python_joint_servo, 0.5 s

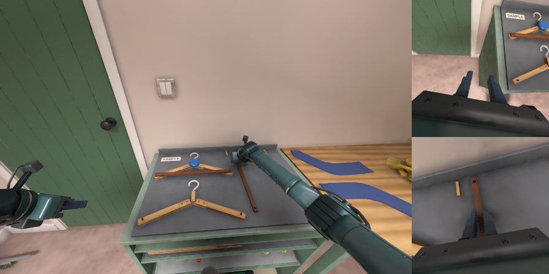R joints 56 15 -50 55 -149 59 26, 704 -159 29, 59 4 -80, 9 -100 1, 15. L joints 70 110 -84 135 -111 44 29, 360 402 150, 57 -6 -82, -10 -99 0, 35. Torso joints 385. Base. Camera 119 2 536, 85 2 -52, 2 -100 0
right.servo_j([0.972, 0.261, -0.877, 0.965, -2.608, 1.023, 0.462])
right.gripper.move(0.015)
left.servo_j([1.228, 1.912, -1.464, 2.360, -1.935, 0.773, 0.510])
left.gripper.move(0.035)
torso.move(0.385)
base.move(0.000, 0.000, 0.000)

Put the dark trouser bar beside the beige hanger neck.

right.servo_j([0.980, 0.332, -0.872, 1.197, -2.528, 1.168, 0.416])
right.gripper.move(0.000)
